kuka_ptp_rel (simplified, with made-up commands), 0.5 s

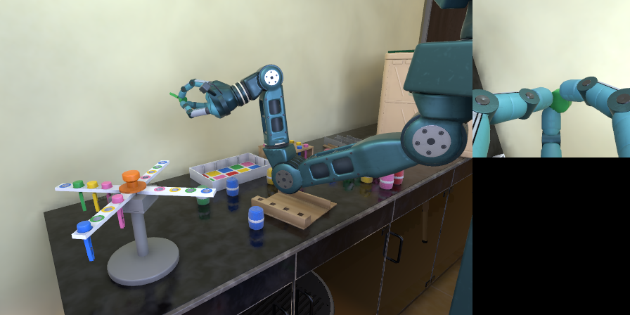R joints -28 58 113 46 -109 59, 550 375 356, 75 65 -8, 57 -59 56, 12, tips 0 -8 147, 16 9 151, -16 9 151. Torso joints 375. Base. Camera -291 598 475, 87 -39 -32, -42 -91 -4

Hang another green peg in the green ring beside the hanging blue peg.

PTP_REL {A1 -5.90, A2 14.68, A3 -22.58, A4 18.02, A5 2.02, A6 40.17}
GRIP(0.0)
